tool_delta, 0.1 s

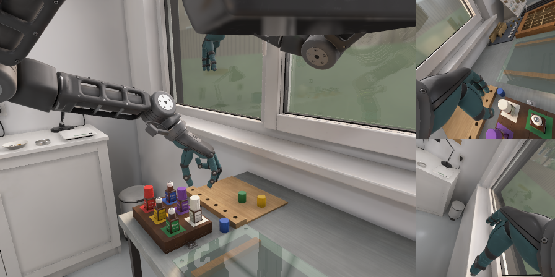R 6 11 1035, 0 100 0, -27 0 96, 96, tips 15 -12 123, 21 106 124, 4 106 125, -13 107 122. L -31 300 658, -1 100 0, -100 -1 6, 37, tips 15 -21 124, 24 -72 125, 6 -73 126, -10 -40 66. Camera 432, -1 27 96, 100 3 0

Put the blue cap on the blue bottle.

R500500500500500500500 L508483503501500454501t500500500i500500500m500500500r500501499
